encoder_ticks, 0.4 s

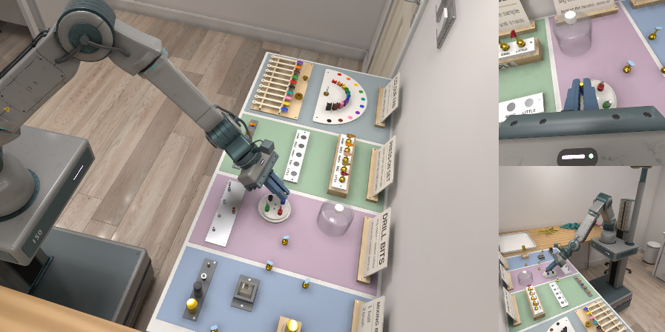R joints -36 46 -18 98 -100 18 -45, 720 178 56, 75 -16 -64, -21 -98 0, 5. Torso joints 485. Base. Camera 720 -396 877, -10 61 -79, 97 23 6
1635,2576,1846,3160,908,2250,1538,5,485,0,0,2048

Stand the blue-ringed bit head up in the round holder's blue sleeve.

1624,2583,1832,3159,902,2244,1553,0,484,0,0,2048
